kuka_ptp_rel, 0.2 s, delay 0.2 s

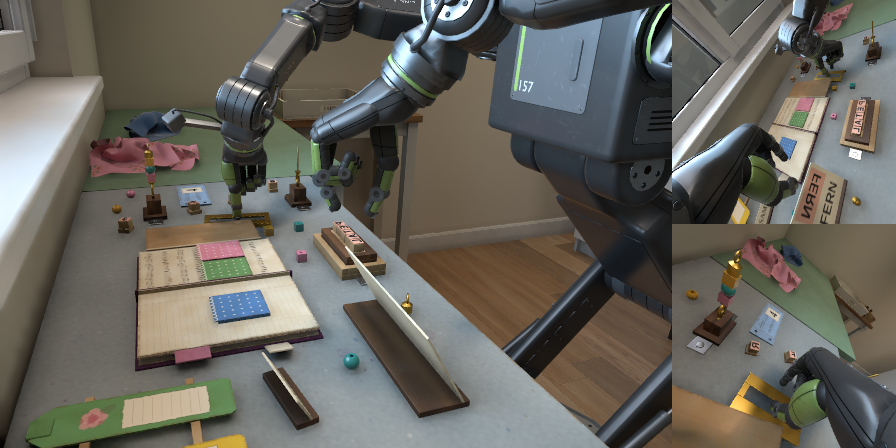R joints 98 16 -127 70 -89 92 -30, 543 -218 21, 0 1 -100, -15 -99 -1, 13, tips 15 27 125, 15 67 126, 6 43 74, -10 40 66, -21 39 60. L joints 119 52 -122 113 91 -40 21, 478 158 150, -1 -1 -100, -76 65 1, 14, tips 15 -26 125, 15 -68 125, 6 -43 74, -10 -40 66, -22 -39 60. Torso joints 345. Base. Camera 681 650 330, -33 -87 -36, -94 34 2

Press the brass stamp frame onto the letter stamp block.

R: PTP_REL {A1 -0.47, A2 -0.16, A3 -0.07, A4 -0.45, A5 -0.17, A6 -0.27, A7 -0.06}
R: GRIP(13.2)
L: GRIP(14.5)
